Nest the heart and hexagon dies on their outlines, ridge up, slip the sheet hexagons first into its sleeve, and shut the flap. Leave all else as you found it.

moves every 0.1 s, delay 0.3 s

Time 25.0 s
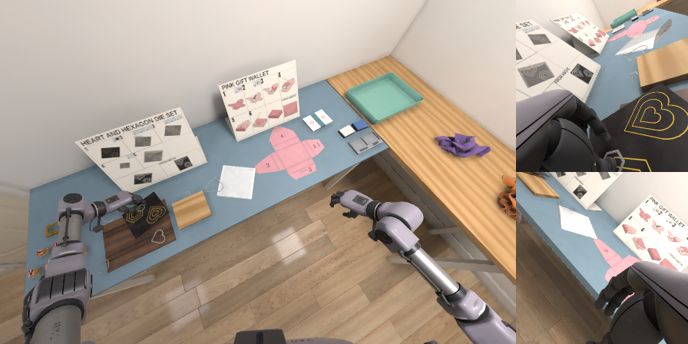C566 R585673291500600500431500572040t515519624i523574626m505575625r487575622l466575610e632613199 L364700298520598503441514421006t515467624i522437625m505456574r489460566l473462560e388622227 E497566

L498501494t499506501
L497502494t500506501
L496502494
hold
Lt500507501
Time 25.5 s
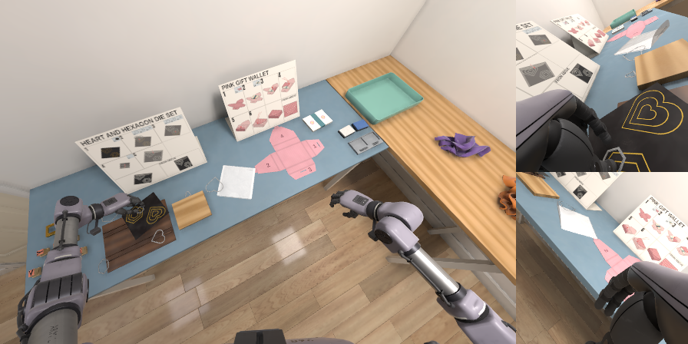C566 R585673291500600500431500572040t515519624i523574626m505575625r487575622l466575610e632613199 L362700295520598503441514421008t514469624i522437625m505456574r489460566l473462560e386622224 E497566

Lt500507502
Lt500507502
Lt500507502
L499502496
L498502495t499508501
L497502494
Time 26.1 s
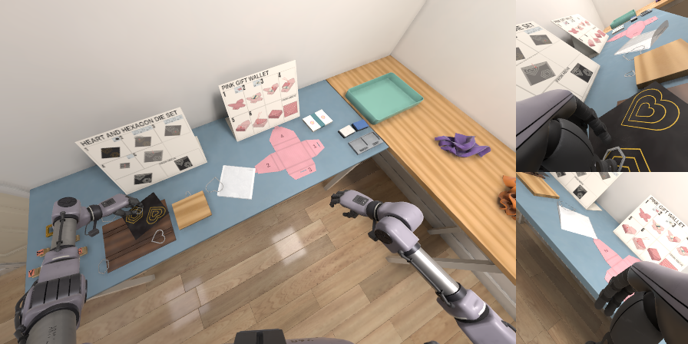C566 R585673291500600500431500572040t515519624i523574626m505575625r487575622l466575610e632613199 L361700294520598503441514421008t515470624i522437625m505456574r489460566l473462560e386621224 E497566

L496502495
L496502495
L497502495
L497503494
L497503495
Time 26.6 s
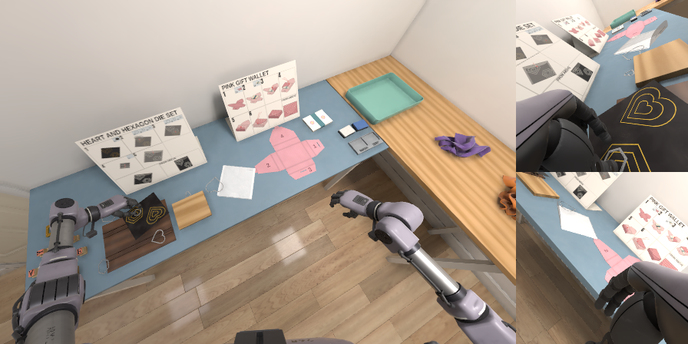C566 R585673291500600500431500572040t515519624i523574626m505575625r487575622l466575610e632613199 L360700293520598503441514421010t516471625i522437625m505456574r489460566l473462560e385621224 E497566

hold
hold
L500502497t498507501
hold
hold
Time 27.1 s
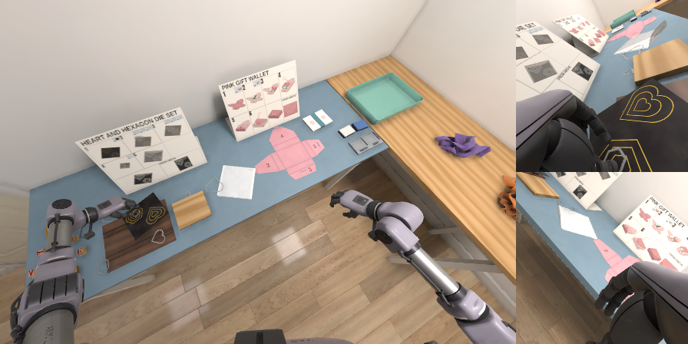C566 R585673291500600500431500572040t515519624i523574626m505575625r487575622l466575610e632613199 L358700292520598503441514421009t516471624i522437625m505456574r489460566l473462560e385620225 E497566

hold
L502502500500499500500
L503502501500497500500t499505501
L503502501499492501500
L502502500499486501500
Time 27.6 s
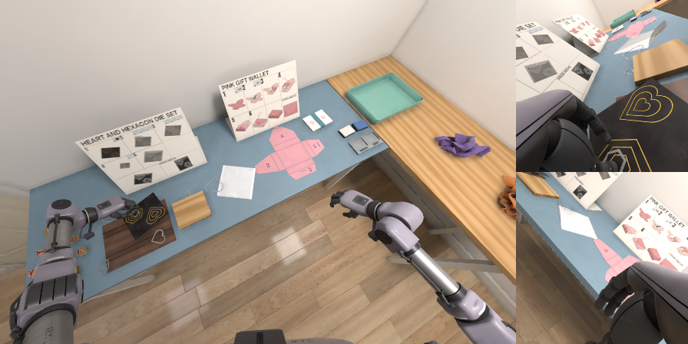C566 R585673291500600500431500572040t515519624i523574626m505575625r487575622l466575610e632613199 L358700292520598503441514420010t515472625i522437625m505456574r489460566l473462560e385620225 E497566

L502502499499483502500t500501500
L502503499499482502500t501500500
L503503499500482502500t501499500
L503502499500482501500t502498500
L503502499500482501500
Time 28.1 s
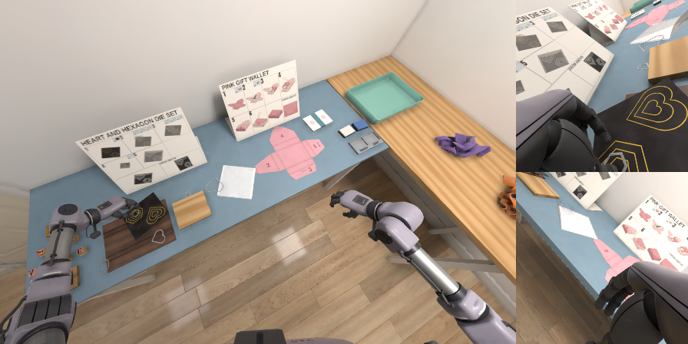C566 R585673291500600500431500572040t515519624i523574626m505575625r487575622l466575610e632613199 L359699293516599504458511410013t513475625i522437625m505456574r489460566l473462560e383621214 E497566

L502502500500483502500t502498500
L502502499500490501500
L502502498t502499499
L500502497
L500502496
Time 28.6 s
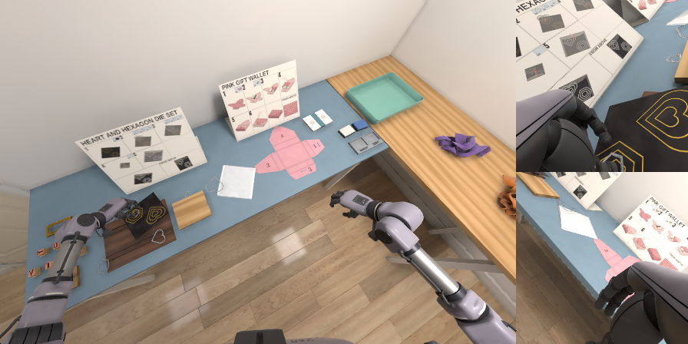C566 R585673291500600500431500572040t515519624i523574626m505575625r487575622l466575610e632613199 L359700293511599507486509401010t514472625i522437625m505456574r489460566l473462560e382620201 E497566

L499501495
L499500496t500502501
L499500496
L500500497t499503501
L500501497t499503501
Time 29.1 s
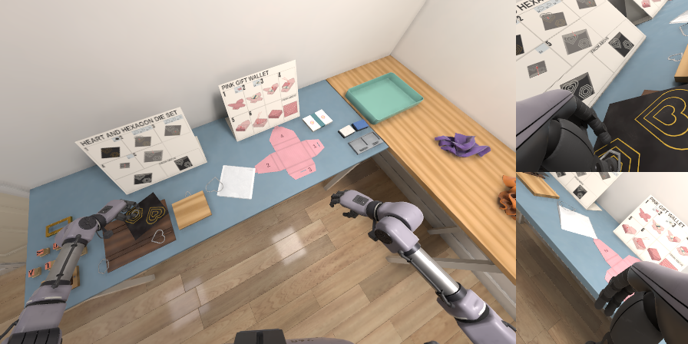C566 R585673291500600500431500572040t515519624i523574626m505575625r487575622l466575610e632613199 L359700291511599507487509401007t516469623i522437625m505456574r489460566l473462560e382620199 E497566

hold
Lt499504501
hold
L500501500t498505501
L500500501t498506502
L501499502t498507502i500498501
L501498502t498507501i500498500
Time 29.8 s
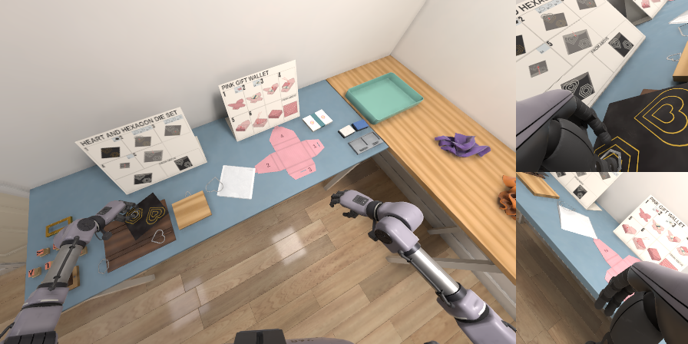C566 R585673291500600500431500572040t515519624i523574626m505575625r487575622l466575610e632613199 L358700290511599507487509401007t516469624i522437625m505456574r489460566l473462560e381619198 E497566

L500497501499499500500i500499500
L498498500496495501500
L497499499493490502500t501499499
L498501499491487503500t501496499
L498501499490487503500
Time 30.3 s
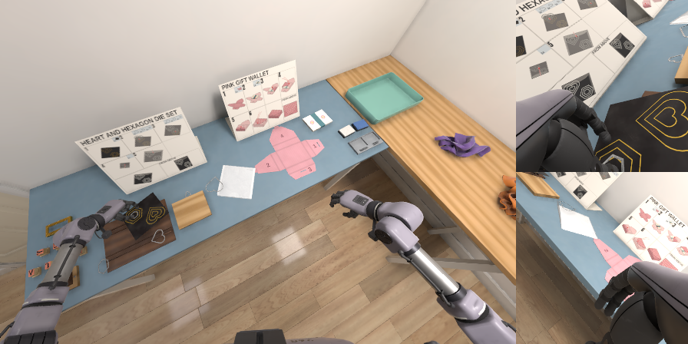C566 R585673291500600500431500572040t515519624i523574626m505575625r487575622l466575610e632613199 L358699291511599506489508401015t514476625i522435625m505456574r489460566l473462560e381619198 E497566

L497501500490487503500
L497501500491488503500
L498502500494492502500
L500503500
L500505499
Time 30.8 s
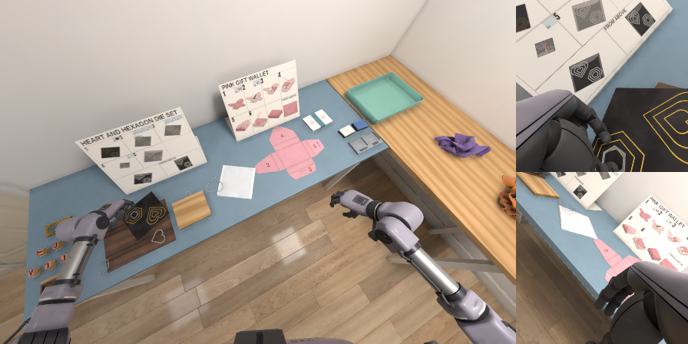C566 R585673291500600500431500572040t515519624i523574626m505575625r487575622l466575610e632613199 L357699290507599492511491401012t515473624i522435625m505456574r489460566l473462560e384623198 E497566

L500506499
hold
hold
hold
Lt500496500i500503500
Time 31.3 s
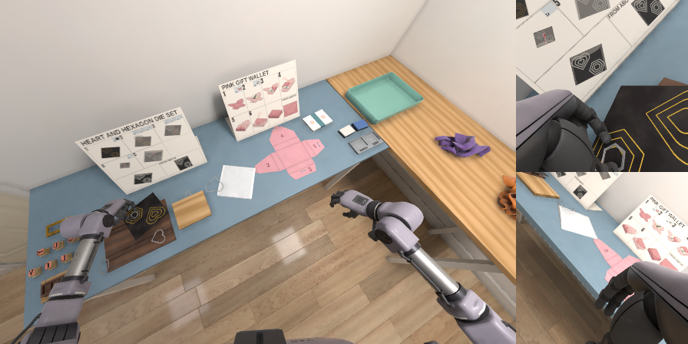C566 R585673291500600500431500572040t515519624i523574626m505575625r487575622l466575610e632613199 L356700290506599488516487402013t515473624i522435625m505456574r489460566l473462560e387625200 E497566

Lt500495500i500505500
hold
L501503499t500494500i500505500
Lt500498499i500505500
Li499505500
Lt500495499i500501500
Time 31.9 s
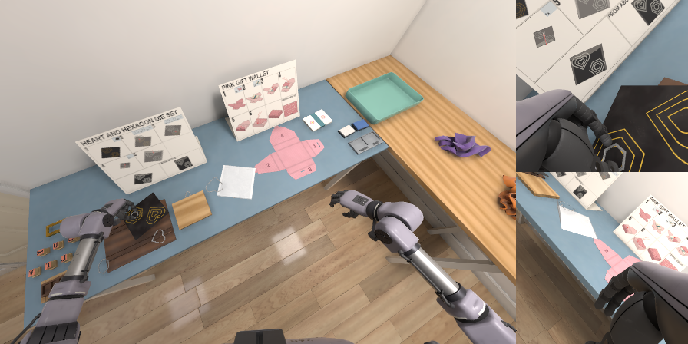C566 R585673291500600500431500572040t515519624i523574626m505575625r487575622l466575610e632613199 L356700290506599488516487402009t515472625i522440626m505456574r489460566l473462560e387626200 E497566

Lt501492499i500504498m500500499r500500499l500500499
Lt501489498i499506497m500500497r500500497l500500497
hold
Lm500500497r500500497l500500497
Lm500500497r500500497l500500498
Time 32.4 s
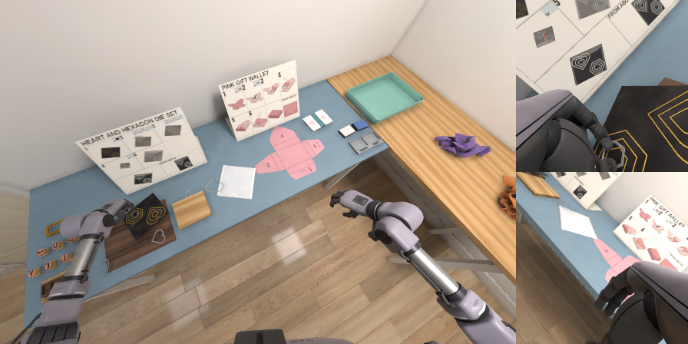C566 R585673291500600500431500572040t515519624i523574626m505575625r487575622l466575610e632613199 L356701290506599488516487402001t515467624i521446625m505456574r489460566l473462559e387626200 E497566

L501501500501502500500m500500497r500500497l500500498
L501501500501505499500m500500497r500500497l500500498
L500501499501508499500m500500497r500499497l500499498
L500501500500509499500m500500497l500499498
L500501500500509499500i500501500
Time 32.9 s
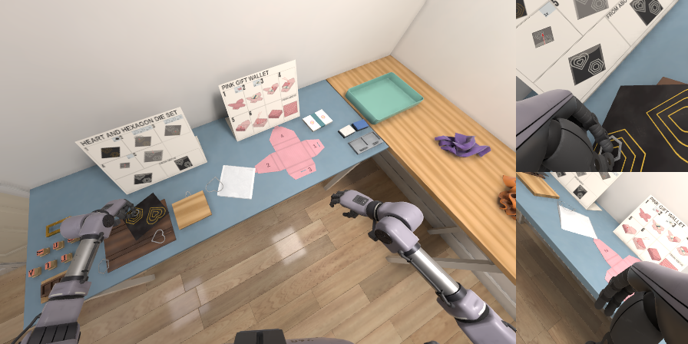C566 R585673291500600500431500572040t515519624i523574626m505575625r487575622l466575610e632613199 L357701289506599488514488402000t515462623i521449623m505456569r489460561l473462555e387626200 E497566

L500501500501509499500t500499500m500499498r500499499l500499499
L500501499501509499500l500499499
L500501499501509499500t500498500
L500501499500507499500
L499501498500504499500i500502500
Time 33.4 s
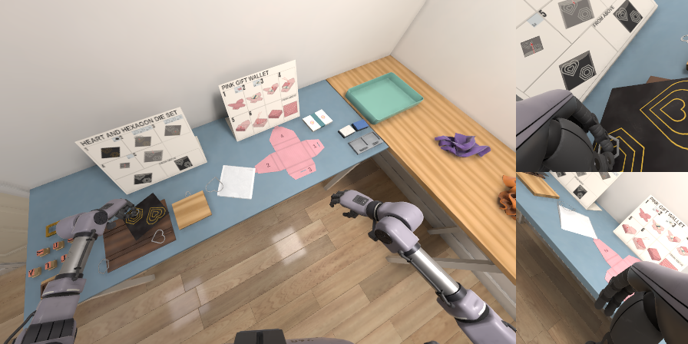C566 R585673291500600500431500572040t515519624i523574626m505575625r487575622l466575610e632613199 L357701289506599488498488401000t516461623i521449623m505456565r488458558l473461553e385624202 E497566

L499501497500502499500
L499501497500502500500t500499500i500503499
Lt500498500
L500501498i500503499
hold
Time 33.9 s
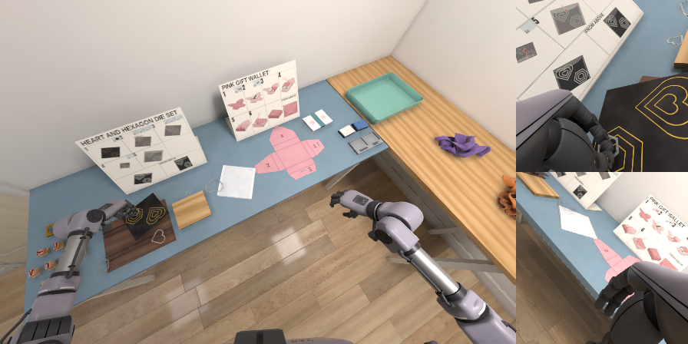C566 R585673291500600500431500572040t515519624i523574626m505575625r487575622l466575610e632613199 L356701289507599488490489401000t516460623i521449624m505455564r488458557l472461552e384623203 E497566

Li500504499
Lt500498499
L500500499t500494498i499507497
L499497499i499508497m500500499r500499499l500499499
L499494500t501495498i500506497m500501500l500499500
L499492501t501502500i500498500m500501504r500501503l500501503
L500494502501494501500t501509501i501489501m500502508r500503507l500501504
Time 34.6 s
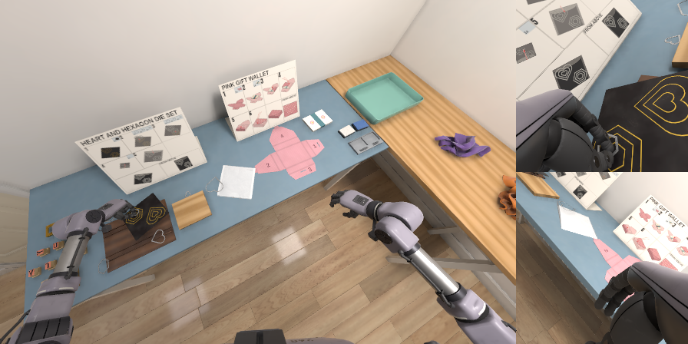C566 R585673291500600500431500572040t515519624i523574626m505575625r487575622l466575610e632613199 L356701288506599488489489401000t515459623i521450624m505455564r488458557l472461552e384623203 E497566

L501497501501482503500t500511502i501487502m500501508r500501507l501502506
L502500501501474505500m500500506r500501506l500502505
L503500502502471505500m500499503
L502499503503470505500t500501500
L501499502503470506500
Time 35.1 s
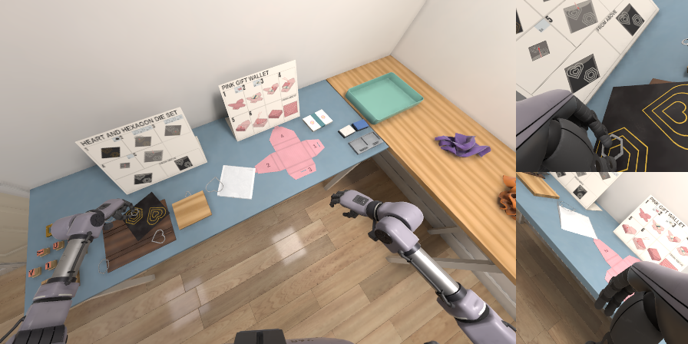C566 R585673291500600500431500572040t515519624i523574626m505575625r487575622l466575610e632613199 L356698289505599490505489401005t515468624i522439625m505457572r489459564l473462557e383621200 E497566

L502499501502470506500
L502500502502470506500
L502499503502469506500
L502500502501470506500
L502500502501470506500
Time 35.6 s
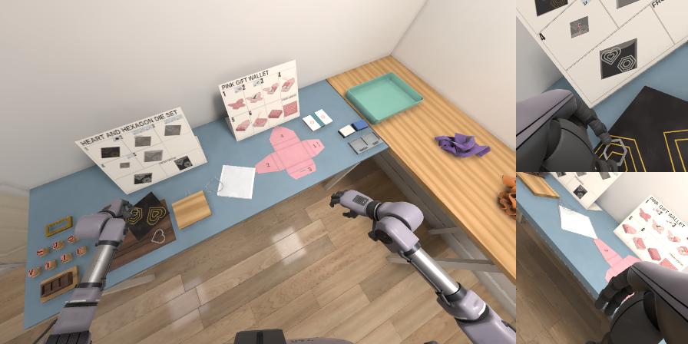C566 R585673291500600500431500572040t515519624i523574626m505575625r487575622l466575610e632613199 L357697290500600495556496417009t515470625i522437626m505457574r489460566l473463559e392630195 E497566

L502500502501470506500
L502501502501476505500
L501503501
L500503500
hold
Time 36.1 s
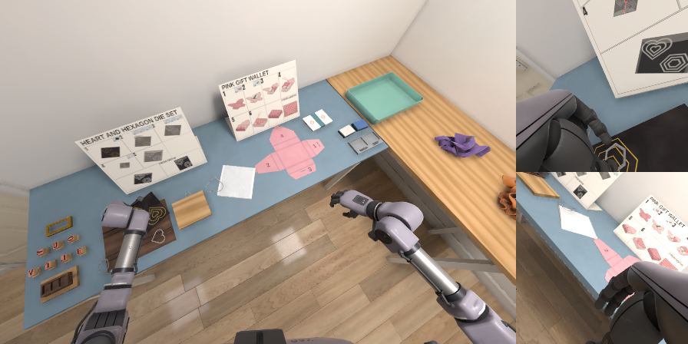C566 R585673291500600500431500572040t515519624i523574626m505575625r487575622l466575610e632613199 L357697291493600496590505458009t515470625i522437626m505457574r489460566l473463559e406641203 E497566

L500500500500500500500
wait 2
L499503499499499500500
L499506499
L500507500500499501500
L500506500
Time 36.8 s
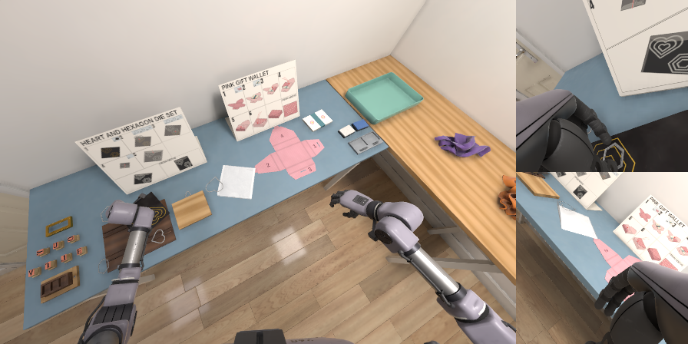C566 R585673291500600500431500572040t515519624i523574626m505575625r487575622l466575610e632613199 L357698291492600496593506463009t515470625i522437626m505457574r489460566l473463559e409642206 E497566

L499503500
L498503500
L498503500
L497504500
L495504501
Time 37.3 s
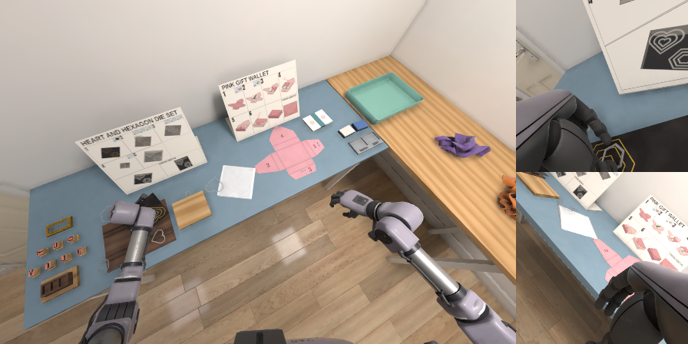C566 R585673291500600500431500572040t515519624i523574626m505575625r487575622l466575610e632613199 L357700291491599495593507464009t514471624i522437626m505457574r489460566l473463559e410643207 E497566

L493504502
L492504503t501499500
L492504503
L493504503
L493504503
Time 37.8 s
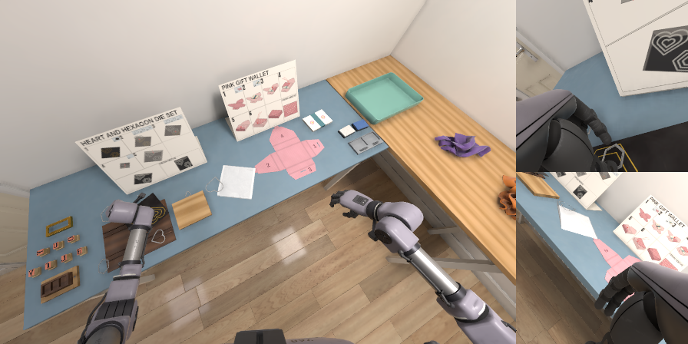C566 R585673291500600500431500572040t515519624i523574626m505575625r487575622l466575610e632613199 L355700292491599495593507464010t515471625i522437626m505457574r489460566l473463559e409642208 E497566

L493504502
L492504502
L492505502
L493505502t500501500
L493505502
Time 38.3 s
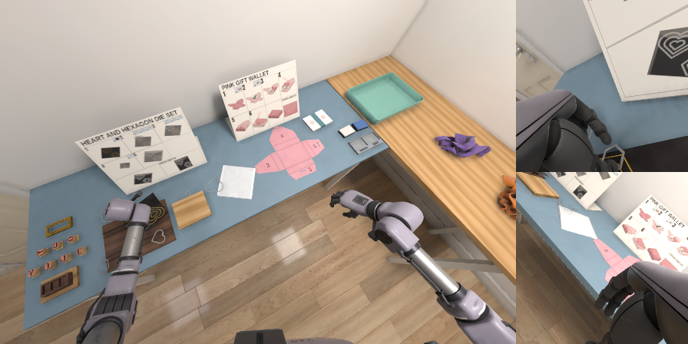C566 R585673291500600500431500572040t515519624i523574626m505575625r487575622l466575610e632613199 L351701294491600495593507464009t515470624i522437626m505457574r489460566l473463559e408642212 E497566

L493504502
L496504501
hold
hold
Lt499501500
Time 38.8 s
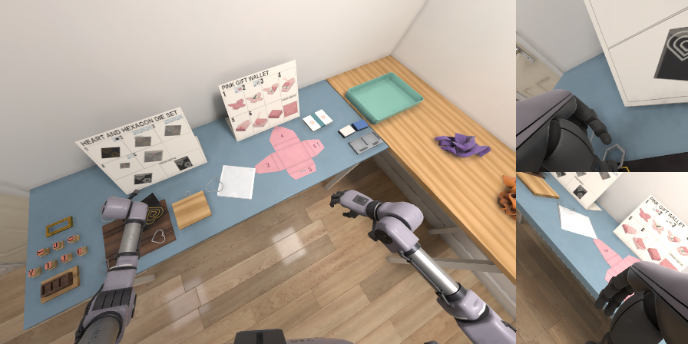C566 R585673291500600500431500572040t515519624i523574626m505575625r487575622l466575610e632613199 L347702296491599495593507464009t515471624i522437626m505457574r489460566l473463559e407641215 E497566

L500503499
L498503500
L496503501
L495504501t500501501
L495503501501500500500
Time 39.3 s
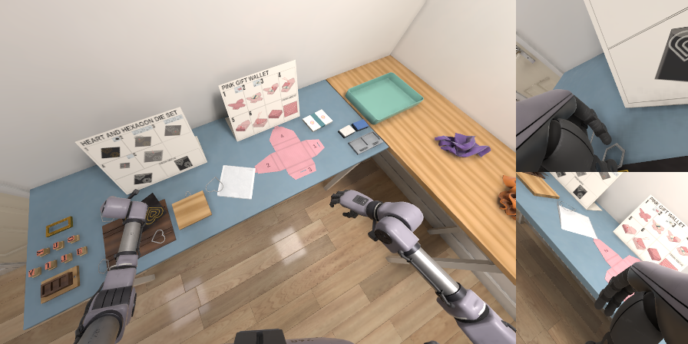C566 R585673291500600500431500572040t515519624i523574626m505575625r487575622l466575610e632613199 L346702296491599495593507464009t515470624i522437626m505457574r489460566l473463559e407641216 E497566

L496504500506501501500
L497503499510503503500
L498502499508502502500
L497503500
L496503501
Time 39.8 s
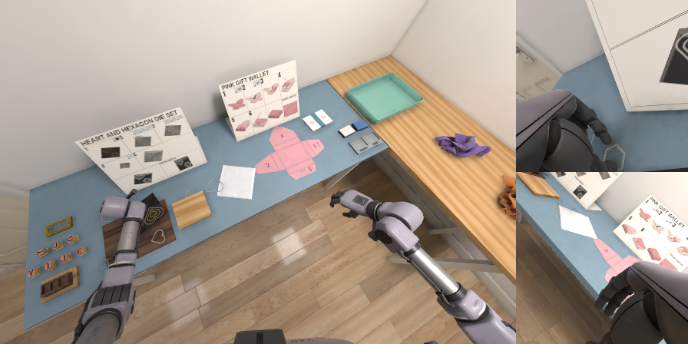C566 R585673291500600500431500572040t515519624i523574626m505575625r487575622l466575610e632613199 L344703298491600499593508464009t515470624i522437626m505457574r489460566l473463559e406640216 E497566

L497503501
L498503500
L499503500500500501500t500499500
L501501499
L502498498
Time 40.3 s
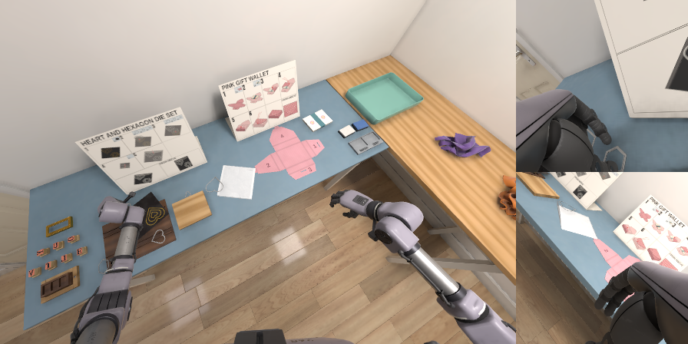C566 R585673291500600500431500572040t515519624i523574626m505575625r487575622l466575610e632613199 L342702298489599506592512463010t515472625i522437626m505457574r489460566l473463559e405640214 E497566

L501491499
L500482500
L501476500
L502475499
L502482499
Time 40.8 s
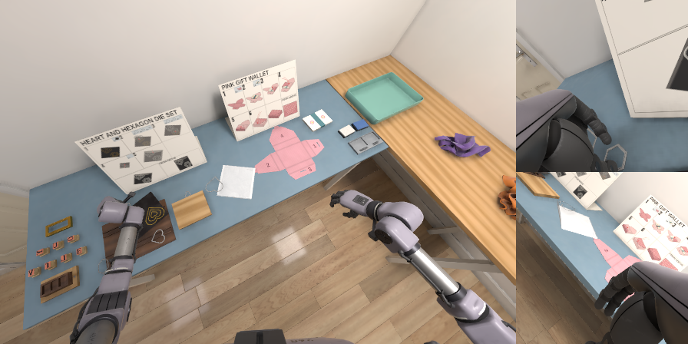C566 R585673291500600500431500572040t515519624i523574626m505575625r487575622l466575610e632613199 L342701298488599506592513463009t515471625i522437626m505457574r489460566l473463559e405640213 E497566

hold
L500500500
hold
hold
hold
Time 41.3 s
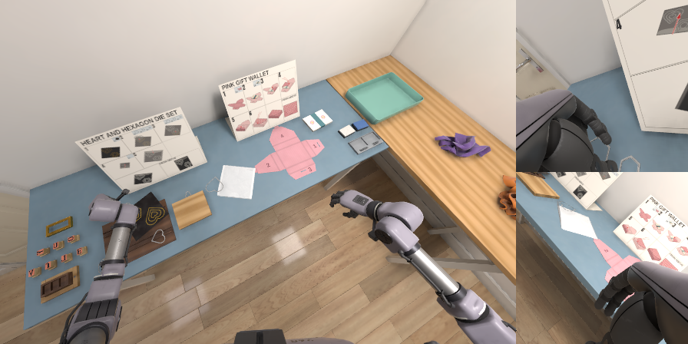C566 R585673291500600500431500572040t515519624i523574626m505575625r487575622l466575610e632613199 L343692298488599506592513463009t515471625i522437626m505457574r489460566l473463559e401637209 E497566

L513491497500511499500
L526482494499523499500
L534481491498529498500
L539483492498532498500
L541485492498533498500
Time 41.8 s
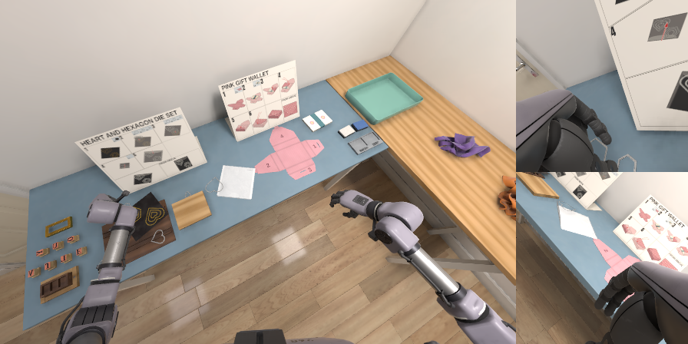C566 R585673291500600500431500572040t515519624i523574626m505575625r487575622l466575610e632613199 L346689297490599507588513454009t515471625i522437626m505457574r489460566l473463559e400637206 E497566

L543486491498533498500
L543487490498533498500
L544487491498533498500
L545488490497534498500
L545489489497533498500
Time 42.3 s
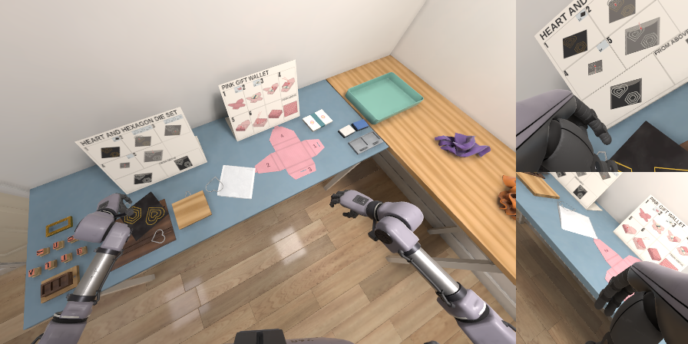C566 R585673291500600500431500572040t515519624i523574626m505575625r487575622l466575610e632613199 L367681293495600508550509414009t515471625i522437626m505457574r489460566l473463559e389625188 E497566

L546489489497533499500
L547490488498533499500
L548491487498533499500
L548492485497533500500
L548495485497532500500
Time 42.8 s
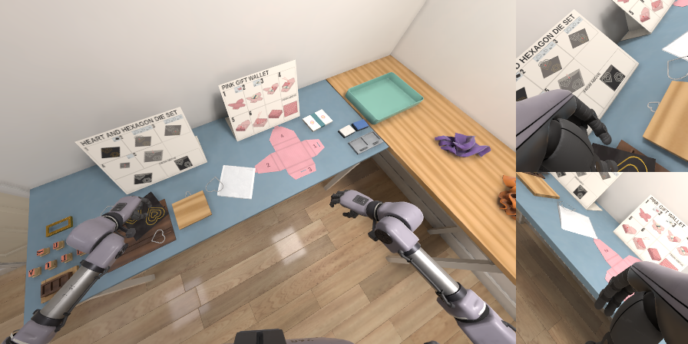C566 R585673291500600500431500572040t515519624i523574626m505575625r487575622l466575610e632613199 L391675288500600504494504400009t515471625i522437626m505457574r489460566l473463559e378609183 E497566

L544499485498530500500
L529500490499520500500
L512500496
hold
hold
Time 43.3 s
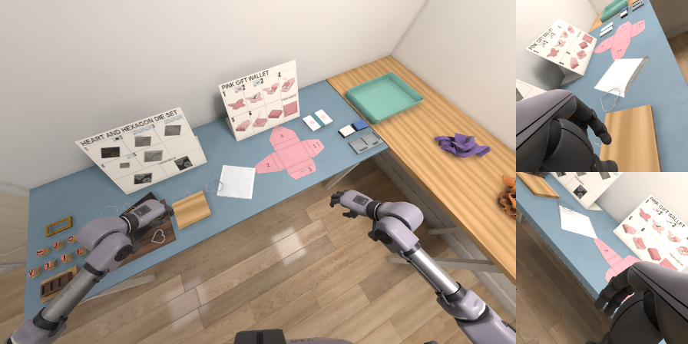C566 R585673291500600500431500572040t515519624i523574626m505575625r487575622l466575610e632613199 L414673280500600501443500418009t515471625i522437626m505457574r489460566l473463559e378610183 E497566

hold
B501502506
B503505517
B506510530
B508514543
B510517553
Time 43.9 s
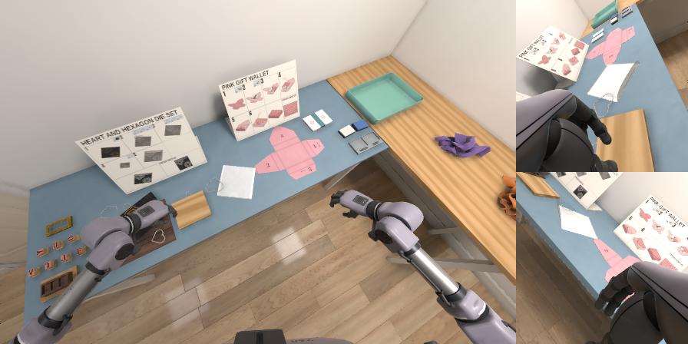C566 R585673291500600500431500572040t515519624i523574626m505575625r487575622l466575610e632613200 L415673280500600500440500420009t515471625i522437626m505457574r489460566l473463559e379612183 E497566

B512520562
B513523570
B514525576
B514526579
B514526580
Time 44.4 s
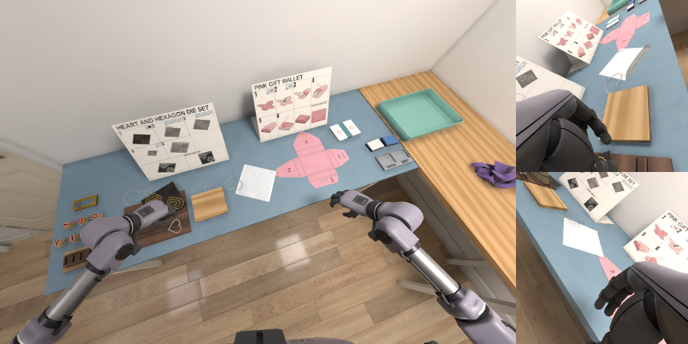C565 R582674291500600500430500572040t515519624i523574626m505575625r487575622l466575610e630614201 L412674279500600500441500419009t515471625i522437626m505457574r489460566l473463559e377613182 E497566

B514527581
B514526578
B513524573
B512521564
B510518557
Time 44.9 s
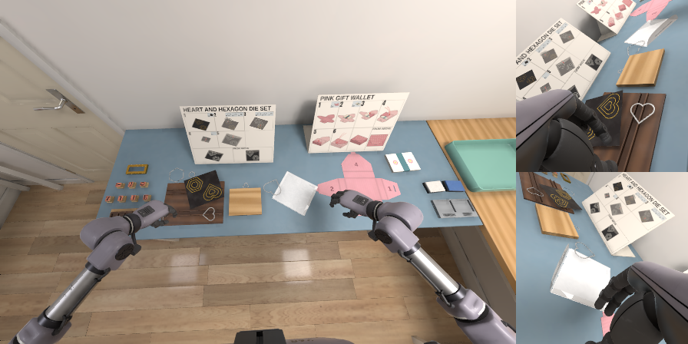C566 R578674288500600500430500571040t515519624i523574626m505575625r487575622l466575610e627615198 L409674275500600500442500419009t515471625i522437626m505457574r489460566l473463559e374613178 E497566

B509515547
B507511536
B505507524
B502504512
hold
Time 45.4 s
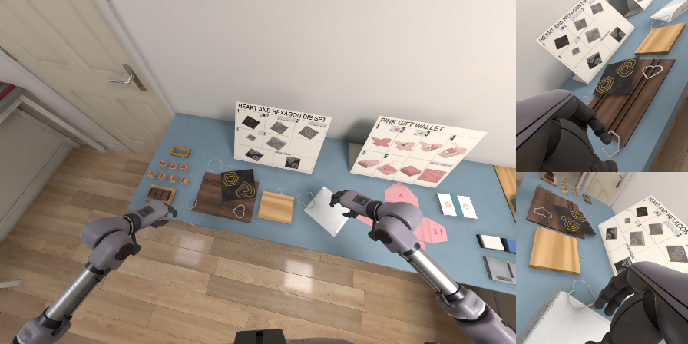C567 R581677283500600500431500572040t515519624i523574626m505575625r487575622l466575610e627618191 L411677272500600500440500420009t515471625i522437626m505457574r489460566l473463559e375616176 E497566

hold
hold
hold
hold
hold
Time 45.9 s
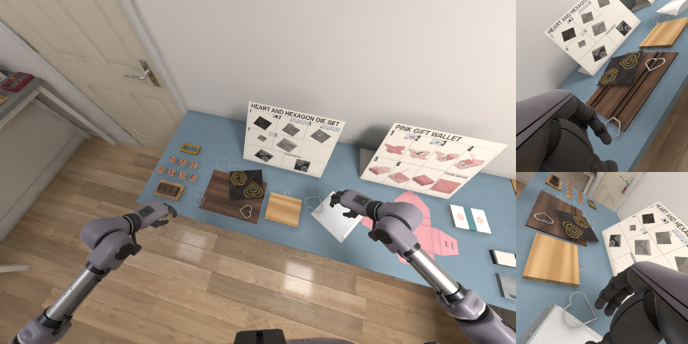C566 R585674287500600500431500573040t515519624i523574626m505575625r487575622l466575610e632614195 L416673277500600500440500420009t515471625i522437626m505457574r489460566l473463559e379613181 E497566

Rt500499500i500501500m500499500
Rt500494501i501507501m500493497r500497499l500499500
Rt500484502i502518502m500478483r501482489l502489498
Rt500475500i502525500m500471462r502468470l506473486
Rt500476497i502521497m500480461r502471455l507464465
Rm500493471r501485462l504477455
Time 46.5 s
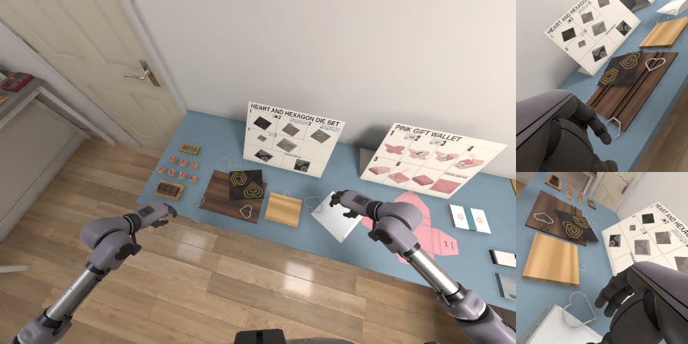C566 R585674287500600500431500573044t515516625i523579627m505569623r487572621l466574609e632614195 L416673277500600500440500420009t515471625i522437626m505457574r489460566l473463559e379613180 E497566

Rl501492470
Rm500499494r500499493l500501486
Rr500501495
hold
R499500501t500507502i500502500m500500499l500500499 L501500501
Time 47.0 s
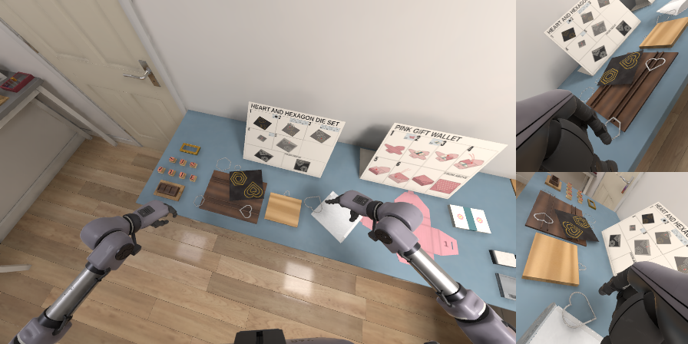C566 R585674287500600500431500573069t515489623i525600626m505544576r489539571l473537563e632614195 L416673277500600500440500420009t515471625i522437626m505457574r489460566l473463559e379613180 E497566

R489502506501497502500t501511502i500498500 L510503509502504497500
R478504512502493505500t500513501i499494500 L521507519504509493500
R468506517503491507500t500512500i499491500 L531509528506513490500
R463507521504489508500t500511500i499491500 L537510533506515489500
R458508523504488509500t500510500i499490500 L539511535506516488500
